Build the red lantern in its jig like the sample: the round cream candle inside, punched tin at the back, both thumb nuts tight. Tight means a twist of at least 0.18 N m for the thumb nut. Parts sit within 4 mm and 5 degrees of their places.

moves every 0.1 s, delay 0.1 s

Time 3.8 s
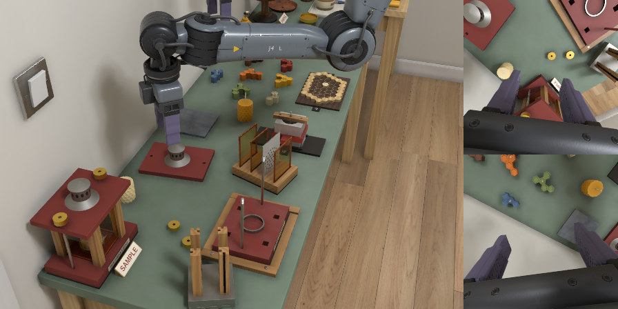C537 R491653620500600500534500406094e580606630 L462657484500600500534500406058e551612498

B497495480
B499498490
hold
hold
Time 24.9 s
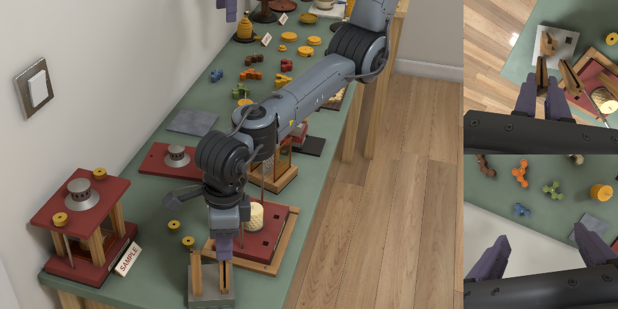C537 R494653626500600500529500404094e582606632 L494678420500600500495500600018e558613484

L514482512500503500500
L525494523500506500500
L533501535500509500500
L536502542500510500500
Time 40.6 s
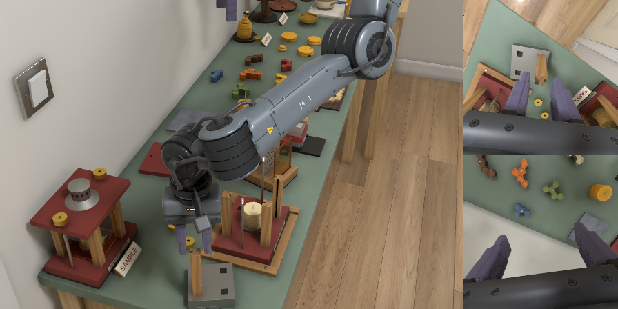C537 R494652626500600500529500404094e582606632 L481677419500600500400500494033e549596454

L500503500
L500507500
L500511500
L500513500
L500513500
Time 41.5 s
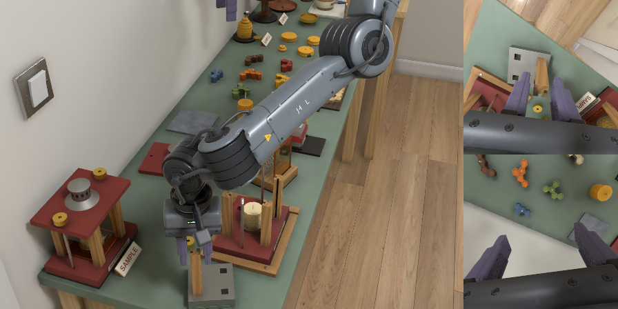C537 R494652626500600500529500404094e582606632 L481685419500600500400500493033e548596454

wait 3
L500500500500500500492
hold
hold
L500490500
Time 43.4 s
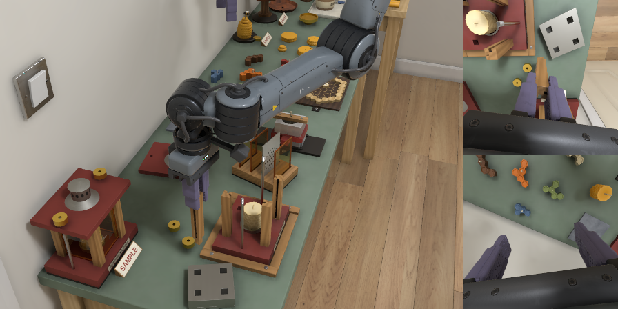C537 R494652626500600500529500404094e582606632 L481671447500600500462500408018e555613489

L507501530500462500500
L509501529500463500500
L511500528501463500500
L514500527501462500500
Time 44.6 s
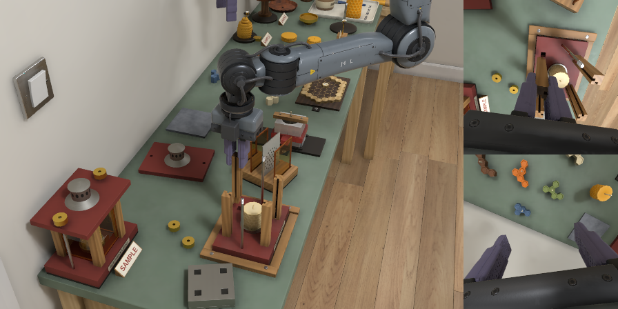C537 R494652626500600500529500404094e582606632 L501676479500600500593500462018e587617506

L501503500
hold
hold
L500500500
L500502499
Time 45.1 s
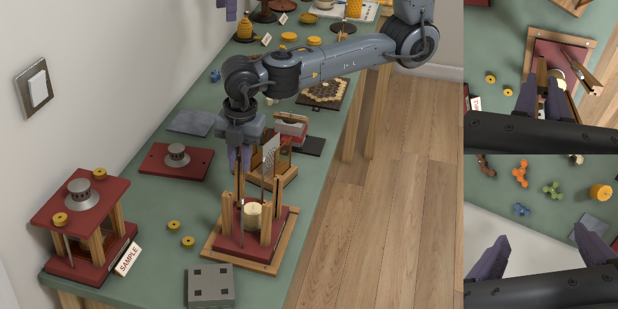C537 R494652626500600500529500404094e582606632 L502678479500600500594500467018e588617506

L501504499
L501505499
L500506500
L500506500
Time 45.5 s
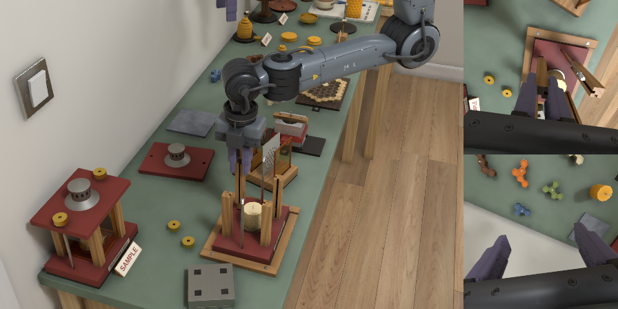C537 R494652626500600500529500404094e582606632 L502681479500600500594500467018e588617505

L500505500
L500505500
L500505500
L500505500
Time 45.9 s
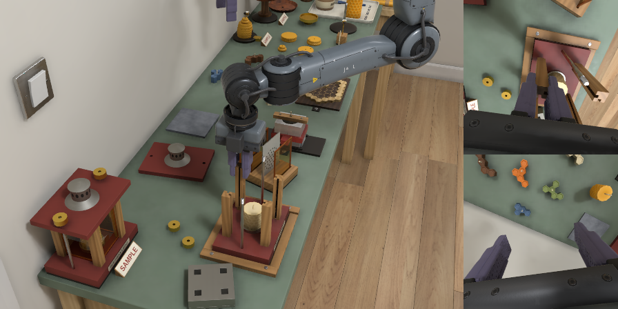C537 R494652626500600500529500404094e582606632 L502683479500600500594500467018e588617505

L500505500
L500505500
L500505500
hold
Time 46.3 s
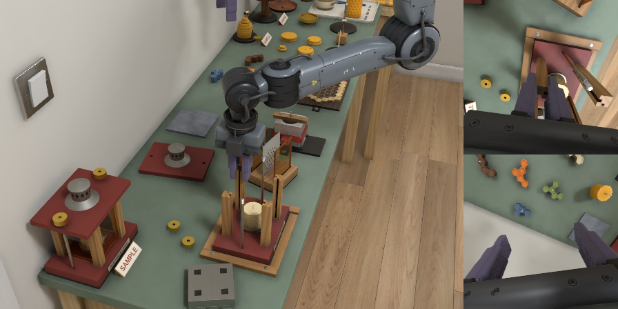C537 R494652626500600500529500404094e582606632 L502685479500600500594500467018e587617504

hold
R500498500 L500500500
hold
hold
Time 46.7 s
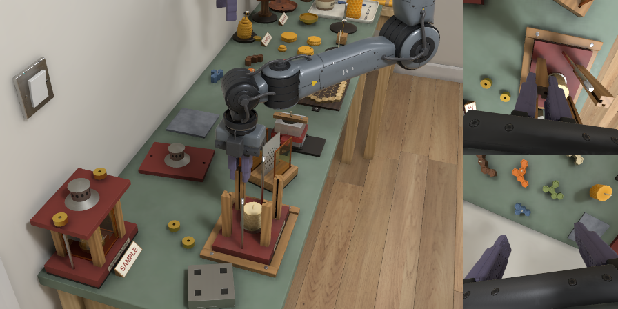C537 R494652626500600500529500404094e582606632 L502685479500600500594500467018e587617505

hold
L500500500500500500511
L500501500
hold
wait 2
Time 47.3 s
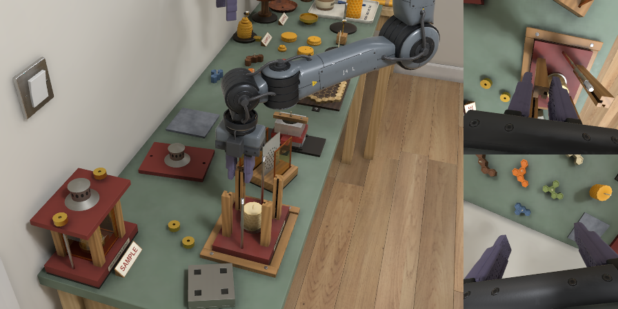C537 R494652626500600500529500404094e582606632 L502685479500600500594500467029e587617505

hold
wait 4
L500496500
L500487500
L500478501
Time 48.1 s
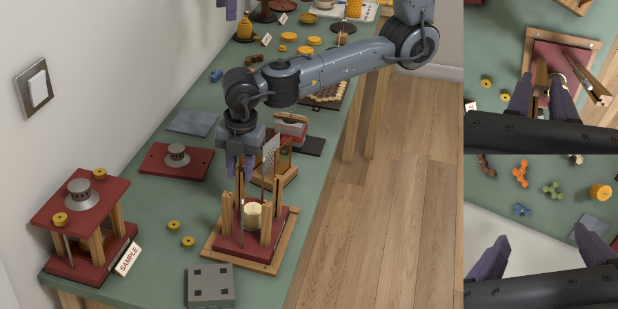C537 R494652626500600500529500404094e582606632 L502683479500600500594500466029e588617505

L500473504
L501477512500502500490
L504490526500506500500
L512502539500509499500
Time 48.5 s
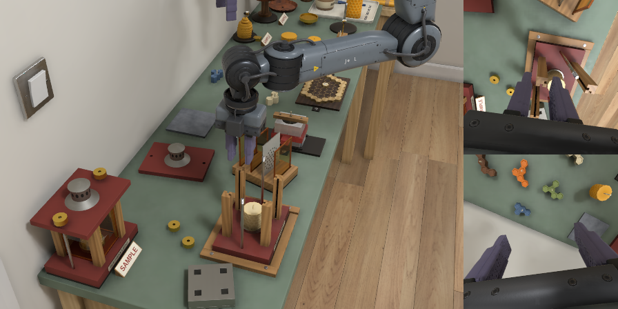C537 R494652626500600500529500404094e582606632 L502674483500600500593500464029e589616507

L523510546500511499500
L532513548500512500500
L536513547501512501500
L532512540501511500500
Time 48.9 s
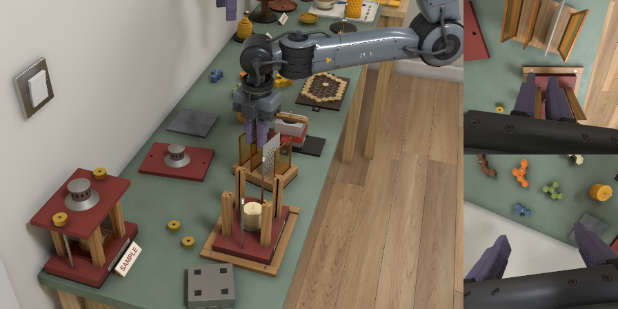C537 R494652626500600500529500404094e582606632 L513678503500600499586499449019e601614503

L521512528501507500500
L510510516501504500500
L504505507
hold
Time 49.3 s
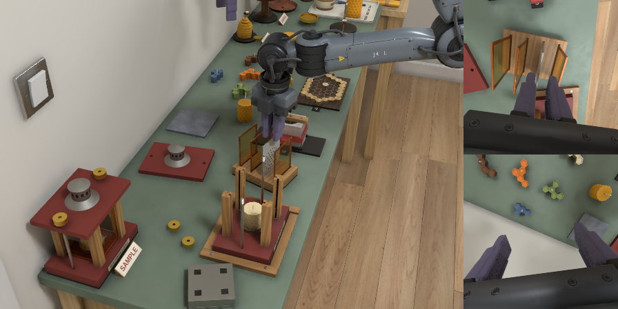C537 R494652626500600500529500404094e582606632 L522683514501600500580500440019e609611496

L500500500500500500500
hold
hold
L499504500
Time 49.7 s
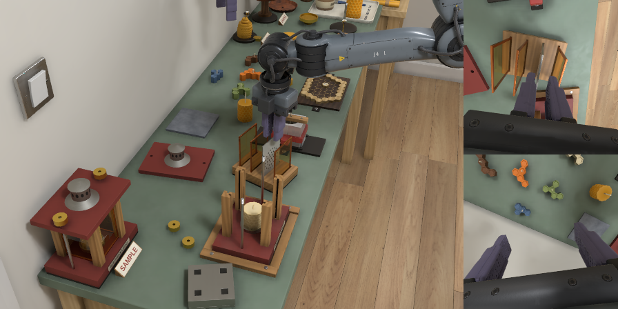C537 R494652626500600500529500404094e582606632 L522683514501600500580500440019e609611496

L499508501
L499511501
L500513500
L500513500500500501500
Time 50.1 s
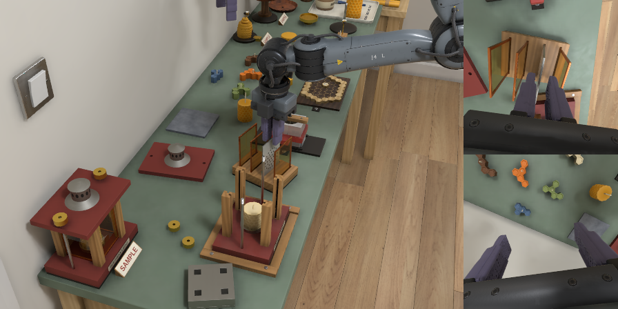C537 R494652626500600500529500404094e582606632 L521687514501600500580500441019e607612495

L500512500500500501482
L500508500
L500504500
hold
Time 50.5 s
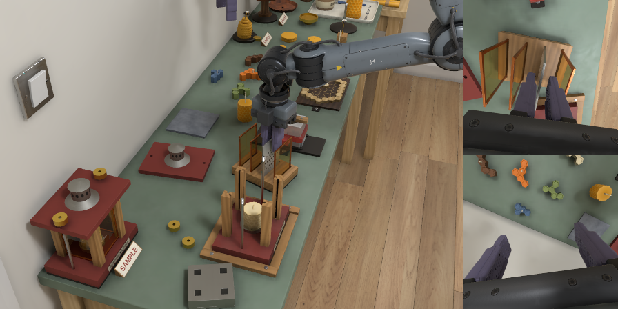C537 R494652626500600500529500404094e582606632 L521691514500600500580500441018e607612494

L500500500
hold
hold
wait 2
L500490500
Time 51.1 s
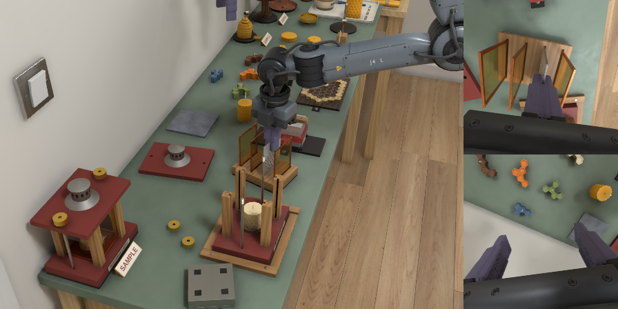C537 R494652626500600500529500404094e582606632 L522691514500600500580500441002e607612494

L500480500
L499472499
L497466495500499500500
L491462484500497500500
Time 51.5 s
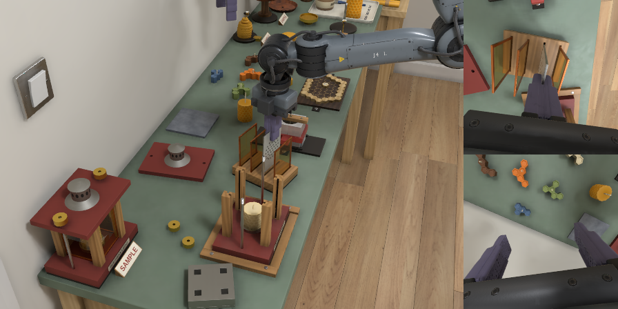C537 R494652626500600500529500404094e582606632 L521679513499600500581501441002e609611496

L486462472500495499500
L482462465500493499500e485505530
L480461461499492500500e476507525
L478464457499492500500e468509516
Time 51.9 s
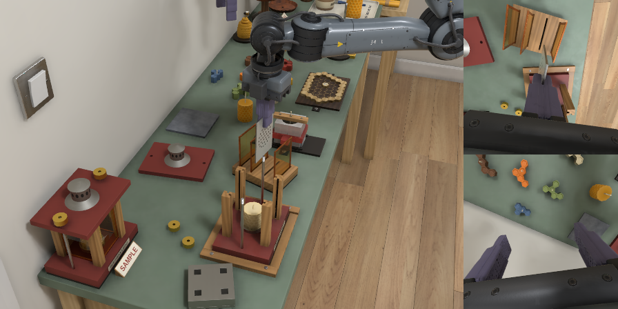C537 R494652626500600500529500404094e582606632 L514662499500600500586500449002e603613509

L477468455499492500500
L476472454500492500500
L476478454500492500500
L479491460499492500500
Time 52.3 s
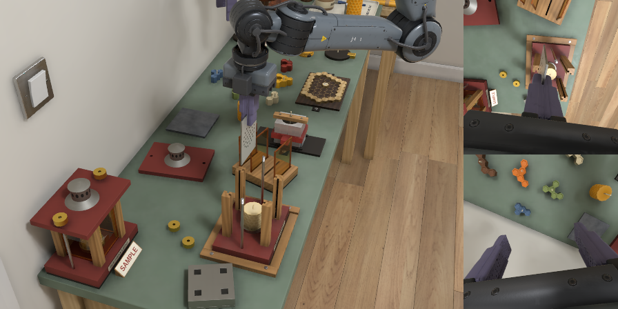C537 R494652626500600500529500404094e582606632 L505651481500600501591501459002e590616511

L483503467499494500500
L490513478499496500500
L494516489500498500500
L498511496
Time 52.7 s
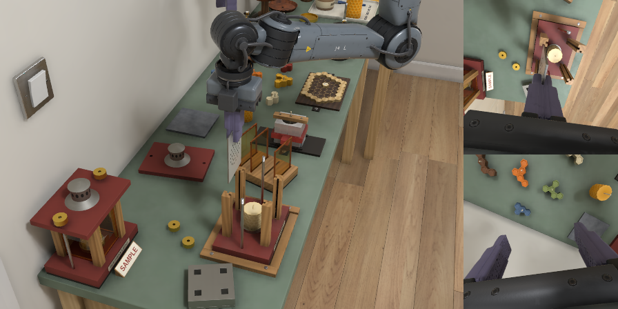C537 R494652626500600500529500404094e582606632 L498653469500600500594500466002e579617506

L499504499
hold
hold
hold
L501502501
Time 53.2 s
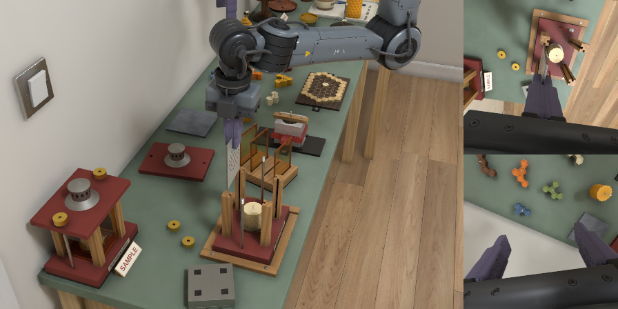C537 R494652626500600500529500404094e582606632 L498655468500600500594500466002e579617506

L501504501499500500500
L501505501
L500504500
L500504500
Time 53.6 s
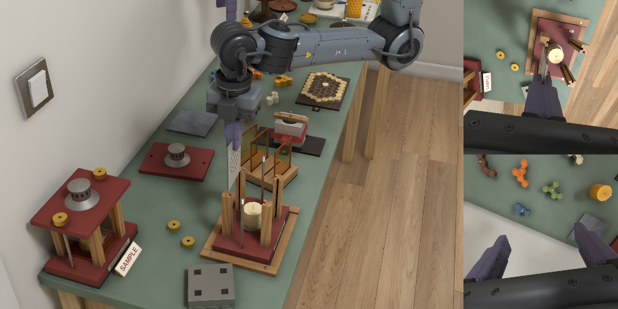C537 R494652626500600500529500404094e582606632 L498657469500600499594500466002e580617505

L500504500
L500504500
L500504500
hold
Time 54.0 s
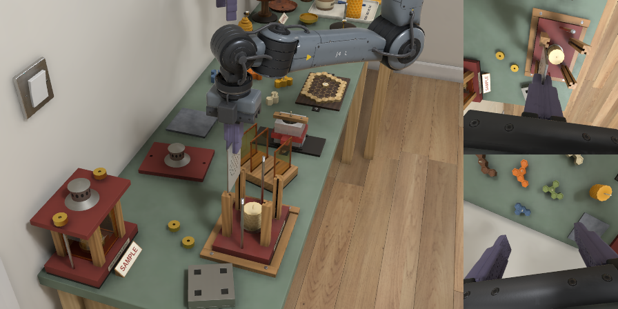C537 R494652626500600500529500404094e582606632 L498659469500600499594500466002e580617505

L500501500
hold
hold
L500507500
L500516500
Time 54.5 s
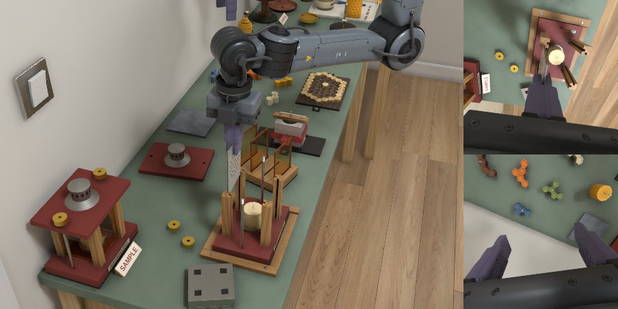C537 R494652626500600500529500404094e582606632 L498660469500600499594500466002e581617505

L500523500
L500527500
L500529500
L500528500
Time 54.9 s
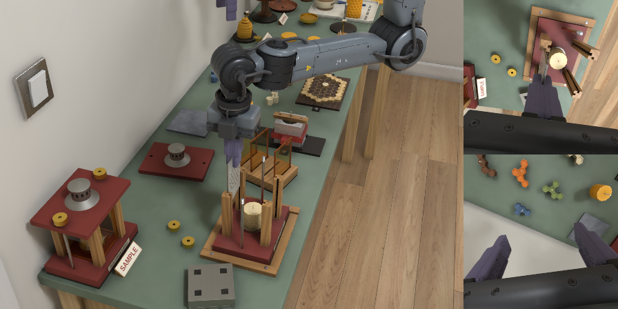C537 R494652626500600500529500404094e582606632 L498670469500600500594500466002e582617504

L500526500
L500524500
L500520500
L500515500
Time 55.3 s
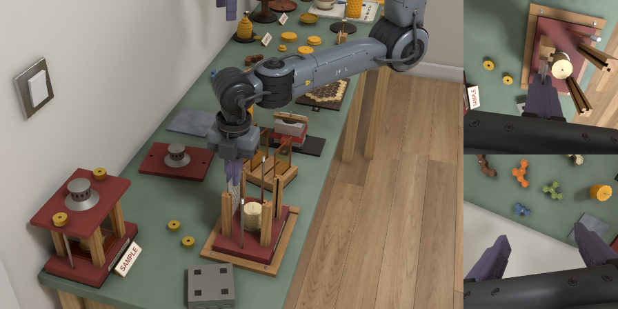C537 R494652626500600500529500404094e582606632 L498682469500600500594500466002e582617503

L500511500
L500507500
L500504500
hold
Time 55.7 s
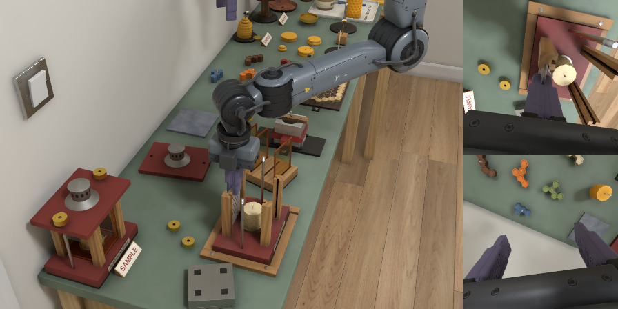C537 R494652626500600500529500404094e582606632 L498686469500600500594500466002e581617503

L500502500
hold
L500500500
R500499500 L500500500500500500500
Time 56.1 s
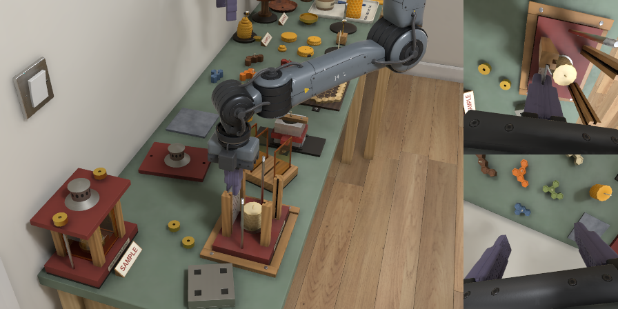C537 R494652626500600500529500404094e582606632 L498686469500600500594500466002e581617503

hold
hold
L500500500500500500510
L500501500500500500508
hold
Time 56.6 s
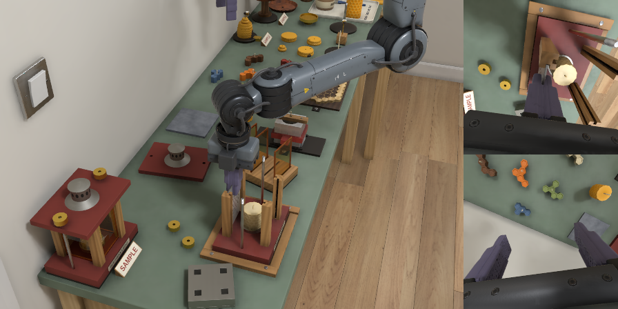C537 R494652626500600500529500404094e582606632 L498686469500600500594500467002e581617503

hold
L500501500
hold
hold
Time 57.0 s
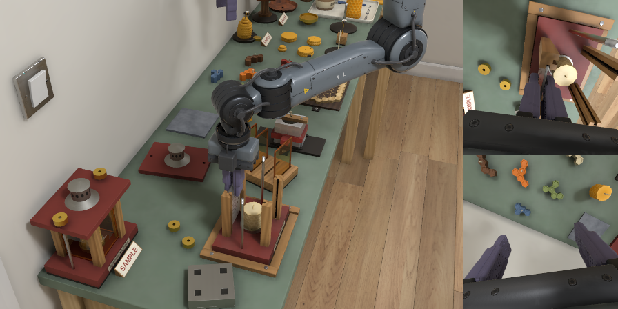C537 R494652626500600500529500404094e582606632 L498686469500600500594500466010e581617503

hold
hold
hold
L501499500
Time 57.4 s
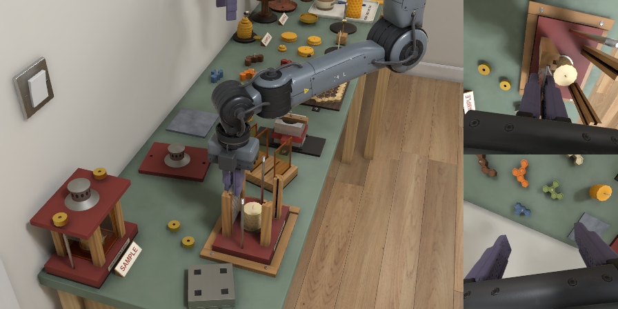C537 R494652626500600500529500404094e582606632 L498686469500600500594500466010e581617503

L501491500
L500481500
L500472502
L502467506500501500508
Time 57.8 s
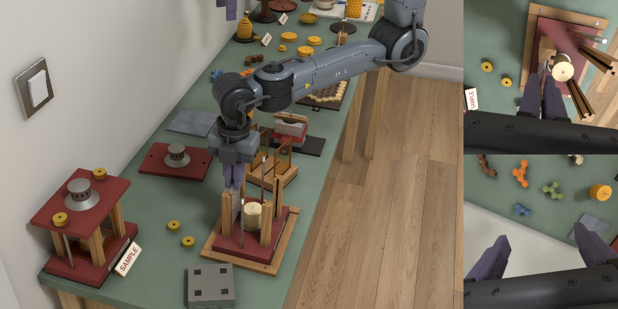C537 R494652626500600500529500404094e582606632 L498680469500600500594500466010e582617503

L506474519500503500500
L511486533500505500500
L515498546500508500500
L518507555500510500500
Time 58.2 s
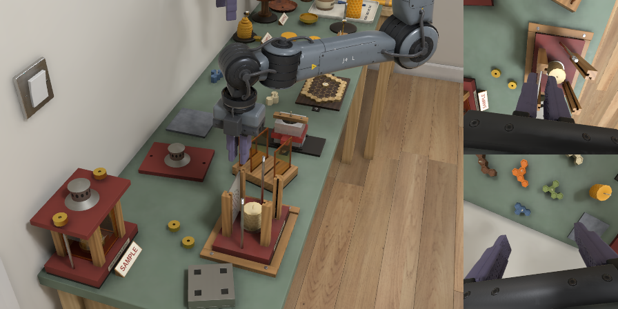C537 R494652626500600500529500404094e582606632 L502671480500600499592500461018e587617506

L519511560501510500500
L519511560501510500500
L518512556500509500500
L516513551500509500500
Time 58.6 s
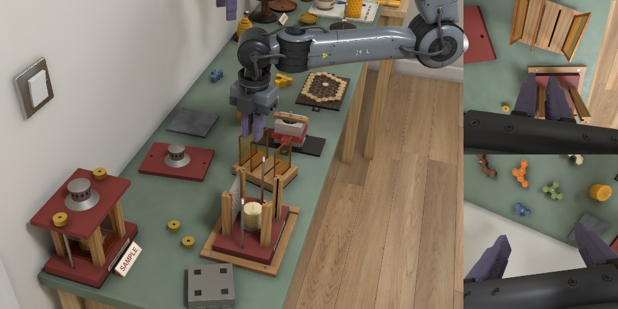C537 R494652626500600500529500404094e582606632 L511676508500600499584500446018e601614499

L512515537501506500500
L506518521501503500500
L502514508
L500505502
